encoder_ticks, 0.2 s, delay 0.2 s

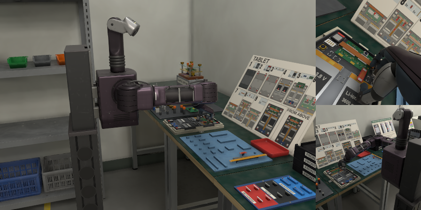R joints 89 3 -104 93 49 -70 100, 503 149 22, -1 14 -99, 100 7 0, 25, tips 13 14 91, 13 66 92, 5 37 62, -8 34 55, -18 33 50. Torso joints 545. Base. Camera -90 -1266 565, 23 93 -28, 97 -24 -2
3063,2079,866,3102,2607,1250,3190,25,13,14,91,13,66,92,5,37,62,-8,34,55,-18,33,50,545,0,0,2048

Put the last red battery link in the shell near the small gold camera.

3090,2244,850,3246,2594,1266,3176,25,13,14,91,13,65,92,5,37,62,-8,33,55,-18,33,50,546,0,0,2048
